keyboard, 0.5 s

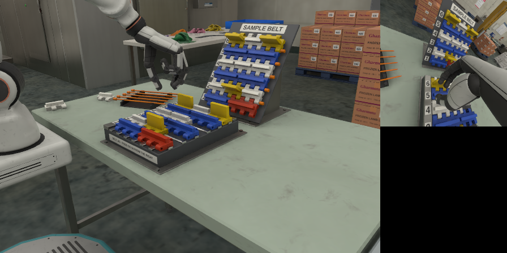R -86 263 1042, 2 100 2, 96 -2 27, 29, tips 21 41 176, 34 92 178, 9 91 177, -14 57 94, -31 56 84. Base. Camera 402, -1 37 93, 100 3 0

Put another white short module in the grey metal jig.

> a68 f10 w41 e13 x1
